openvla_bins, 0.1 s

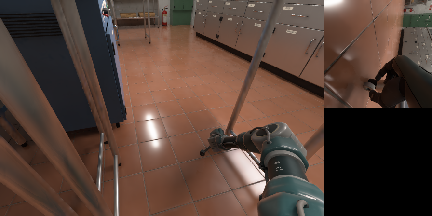R 369 201 917, 71 42 56, -25 -60 76, 14, tips 15 27 124, 16 67 125, 6 44 74, -10 40 66, -22 39 60. Base. Head -26 37. Camera 759, 0 -79 -61

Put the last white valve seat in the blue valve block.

129 128 129 128 128 128 37 128 128 128 128 128 128 128 128 128 128 128 128 128 128 128 128 128 128 128 128
